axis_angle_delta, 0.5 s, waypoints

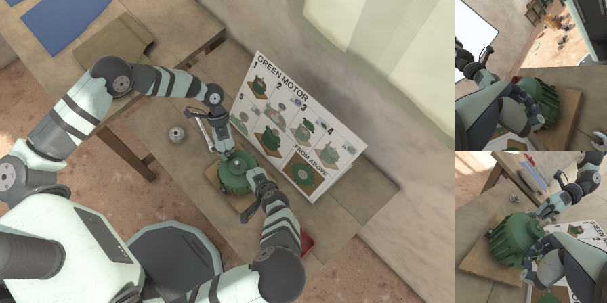R 489 -75 118, 1 5 -100, 34 94 5, 3, tips 11 27 91, 16 48 93, 6 36 56, -8 34 51. L 490 67 119, -4 -5 -100, 43 90 -7, 3, tips 18 -27 91, 15 -48 93, 6 -37 56, -8 -34 50. Base. Camera 318 -271 1136, 17 30 -94, 75 -66 -8

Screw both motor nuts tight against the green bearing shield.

right position: 0.2 -0.1 -0.1; rotation: 0.01 -0.03 -1.00 10.1; gripper: 0.4; thumb: 0.1 -0.1 0.0; index: 0.0 0.1 0.0; middle: 0.0 0.0 0.1; ring: 0.0 0.0 0.0
left position: -0.1 0.0 -0.1; rotation: -0.02 0.00 -1.00 10.3; gripper: 0.4; thumb: -0.1 0.1 0.0; index: 0.0 -0.1 0.0; middle: 0.0 0.0 0.0; ring: 0.0 0.0 0.0
base: 0.0 0.0 -0.1
